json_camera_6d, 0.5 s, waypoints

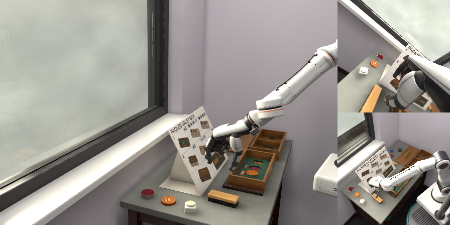R 201 195 1304, -10 93 36, -88 -25 40, 43, tips 21 22 177, 22 111 178, 9 62 105, -14 57 94, -30 56 85. Base. Camera 703, 1 -96 -27
{"arm": {"position": [0.201, 0.195, 1.304], "rotation": [-0.466, 0.281, -0.839, -0.880, -0.250, 0.404], "gripper": 0.043, "thumb": [0.021, 0.022, 0.177], "index": [0.022, 0.111, 0.178], "middle": [0.009, 0.062, 0.105], "ring": [-0.014, 0.057, 0.094], "little": [-0.030, 0.056, 0.085]}, "base": [0.000, 0.000, 0.000]}

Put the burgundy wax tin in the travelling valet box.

{"arm": {"position": [0.034, 0.220, 1.294], "rotation": [-0.006, 0.630, -0.777, -0.995, -0.079, -0.057], "gripper": 0.043, "thumb": [0.021, 0.022, 0.177], "index": [0.022, 0.111, 0.178], "middle": [0.009, 0.062, 0.105], "ring": [-0.014, 0.058, 0.093], "little": [-0.030, 0.056, 0.085]}, "base": [0.000, 0.000, 0.000]}
